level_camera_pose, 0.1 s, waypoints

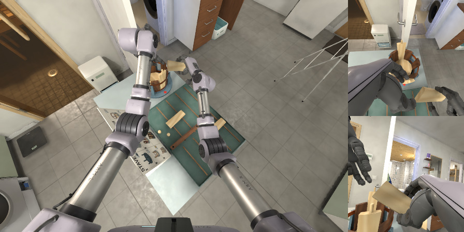R 28 580 541, -62 65 44, -2 -58 82, 43, tips 15 17 124, 23 76 125, 5 75 125, -12 43 55, -28 40 51. L -81 516 507, 70 71 7, 62 -56 -54, 50, tips 15 -14 124, 23 -79 125, 5 -79 125, -11 -40 66, -27 -38 59. Base. Head 0 69. Camera 856, 0 93 36, 100 0 0
R507645385438565544498442582043t500500500i500500500m500500500r500500500l500500500 L480629377570571507562444446050t500500500i500500500m500500500r500500500l500500500 B500500500 E500500

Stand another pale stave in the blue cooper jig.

R505642387436562546502441581028t501514498i500494499m500494499l501499501 L484629378573568509563438453050m500501500r500500499 E503500
